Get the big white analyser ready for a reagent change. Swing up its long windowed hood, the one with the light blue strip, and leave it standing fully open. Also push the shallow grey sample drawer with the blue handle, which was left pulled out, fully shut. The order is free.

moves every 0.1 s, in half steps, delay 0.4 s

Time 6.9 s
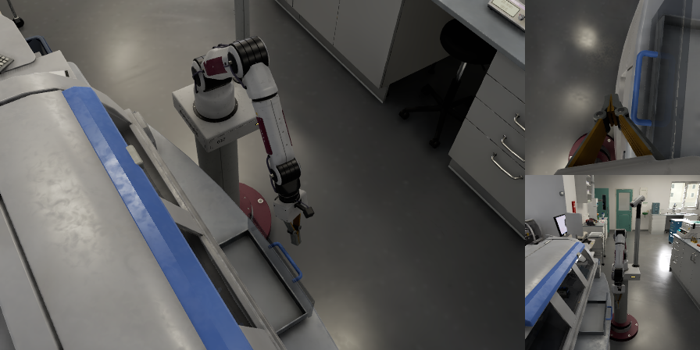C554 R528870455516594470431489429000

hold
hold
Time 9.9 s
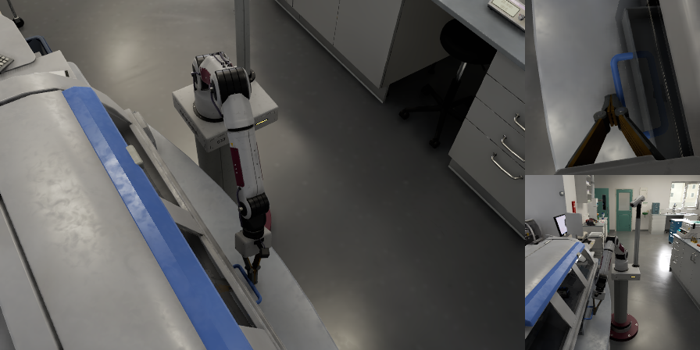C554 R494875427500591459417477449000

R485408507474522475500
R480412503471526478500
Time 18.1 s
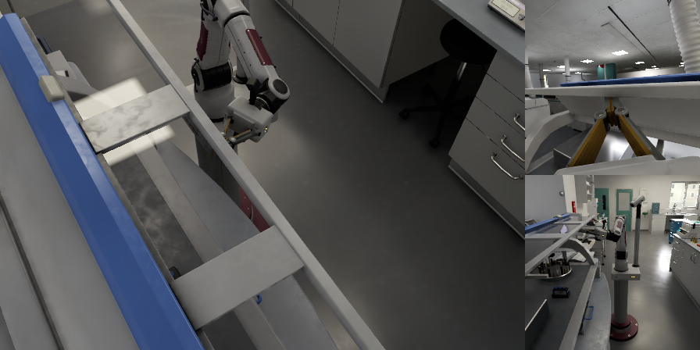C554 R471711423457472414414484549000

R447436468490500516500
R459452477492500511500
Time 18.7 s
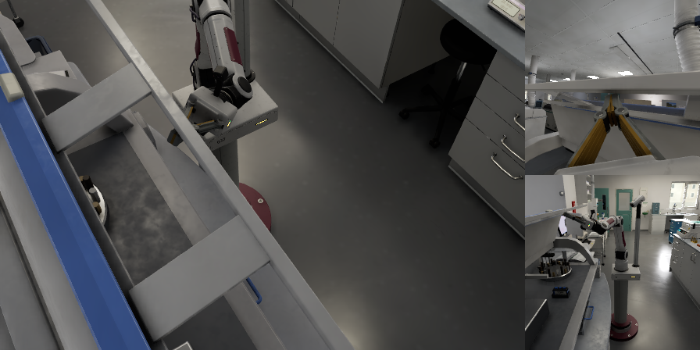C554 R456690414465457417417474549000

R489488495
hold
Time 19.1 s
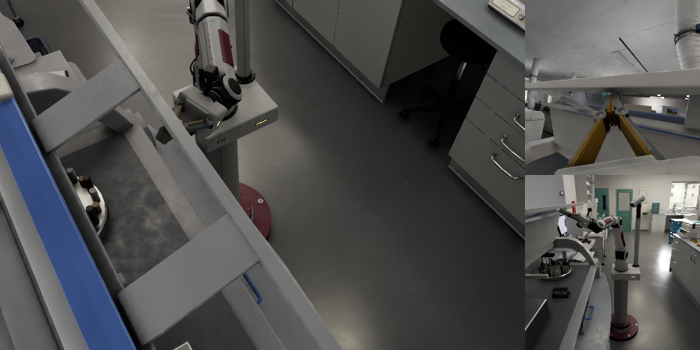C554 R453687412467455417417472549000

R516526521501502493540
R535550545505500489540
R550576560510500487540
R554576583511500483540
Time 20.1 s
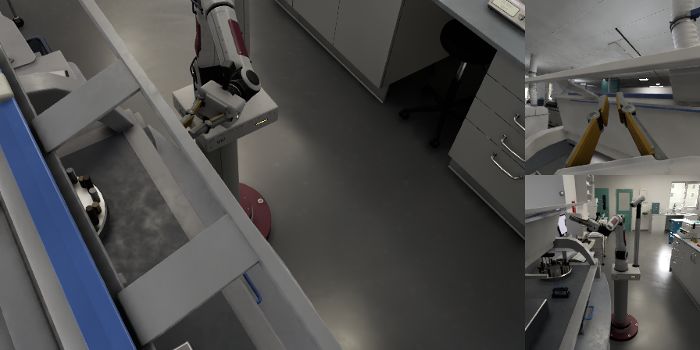C554 R463701429462465415414479547042

R509514517503500497540
R501506501501500499532
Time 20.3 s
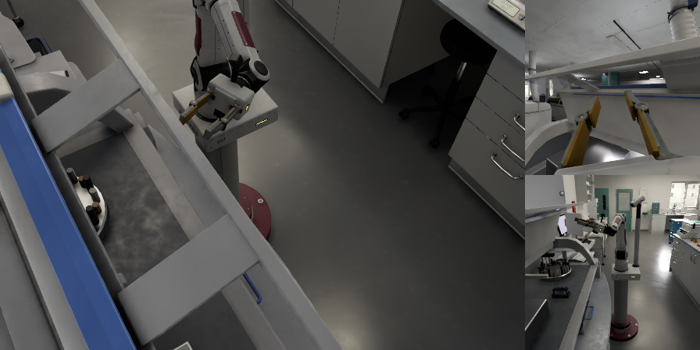C554 R467706437460470414413482546070

hold
hold
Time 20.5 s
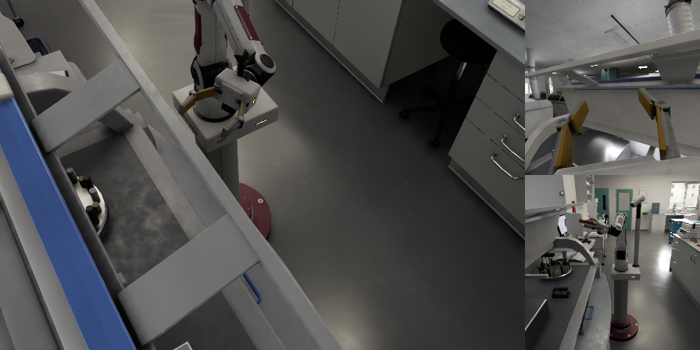C554 R470709443459472413413484547102

hold
hold
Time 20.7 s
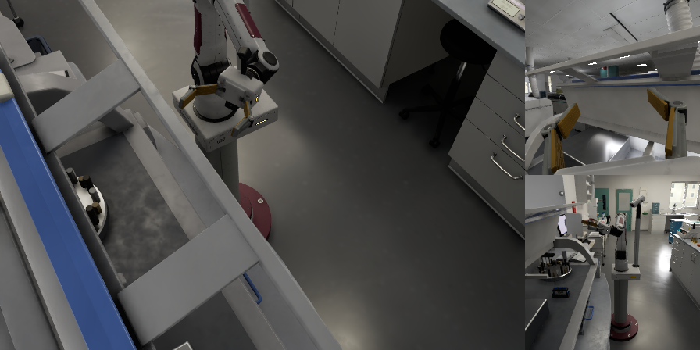C554 R470710444459473413413484546144

hold
hold
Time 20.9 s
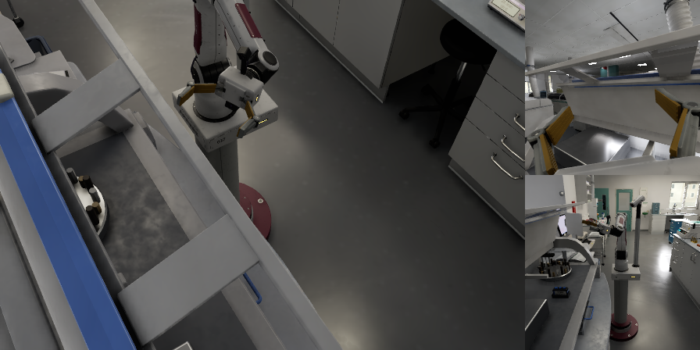C554 R470710444459473413413484546143

hold
hold
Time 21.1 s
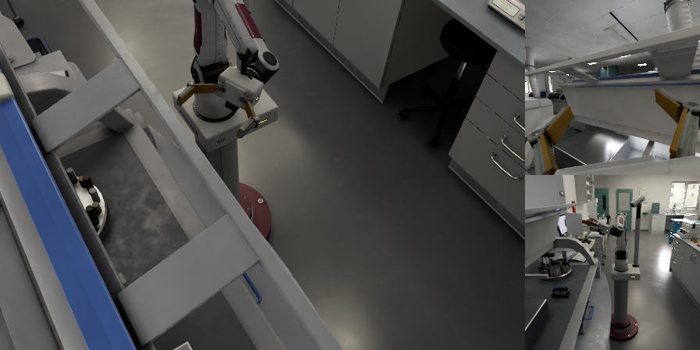C554 R470710444458473413413484546143

hold
hold
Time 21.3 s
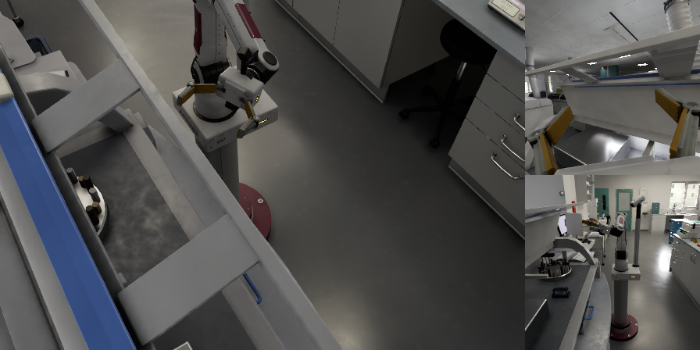C554 R470710444458473413413484546143

hold
hold
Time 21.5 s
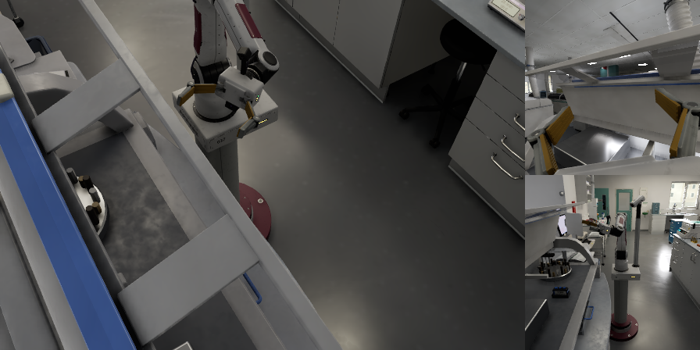C554 R470710444458473413413484546143

done
